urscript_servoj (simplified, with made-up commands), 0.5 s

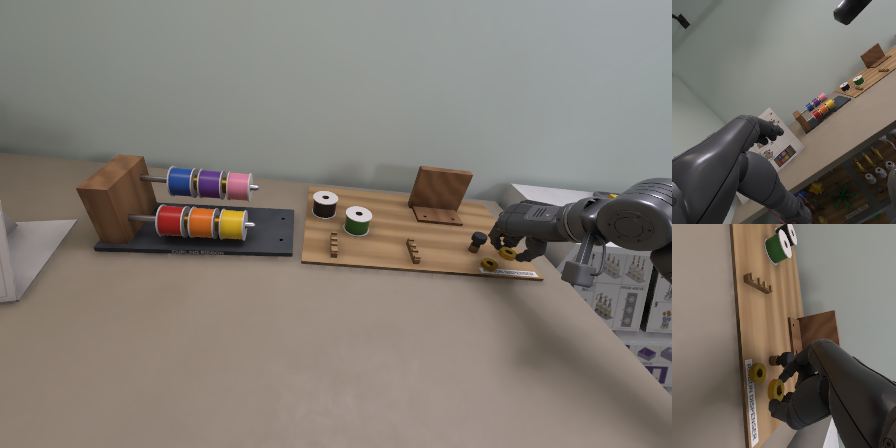R joints 134 101 -97 113 74 -67 -17, 469 -546 853, 18 -45 -87, 94 35 1, 15, tips 15 25 124, 16 65 126, 7 44 67, -10 41 59, -21 40 53. L joints 149 108 -37 128 136 -97 22, 199 329 1067, 45 -21 -87, -78 37 -50, 96, tips 15 12 123, 21 -106 124, 4 -106 125, -13 -107 122, -28 -104 102. Torso joints 97. Base. Head -24 20. Camera 238 -39 1172, 71 -38 -59, -39 -91 13
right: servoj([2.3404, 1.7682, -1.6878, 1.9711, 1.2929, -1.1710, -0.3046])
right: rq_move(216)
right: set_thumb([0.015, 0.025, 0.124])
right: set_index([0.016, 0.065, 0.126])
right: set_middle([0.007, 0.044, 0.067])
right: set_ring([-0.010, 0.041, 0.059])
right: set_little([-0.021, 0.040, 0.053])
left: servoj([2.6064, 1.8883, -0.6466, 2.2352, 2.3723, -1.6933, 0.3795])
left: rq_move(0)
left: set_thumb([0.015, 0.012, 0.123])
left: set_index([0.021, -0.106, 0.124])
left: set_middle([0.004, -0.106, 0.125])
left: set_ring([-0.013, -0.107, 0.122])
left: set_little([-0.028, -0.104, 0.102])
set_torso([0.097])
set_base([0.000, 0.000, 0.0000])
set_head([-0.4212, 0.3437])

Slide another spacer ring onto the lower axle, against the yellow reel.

right: servoj([2.2955, 1.5915, -1.6670, 1.9639, 1.3860, -1.1612, 0.0894])
right: rq_move(254)
right: set_thumb([0.015, 0.030, 0.123])
right: set_index([0.016, 0.059, 0.124])
right: set_middle([0.007, 0.044, 0.066])
right: set_ring([-0.010, 0.042, 0.059])
right: set_little([-0.020, 0.040, 0.054])
set_base([0.000, 0.000, 0.0004])
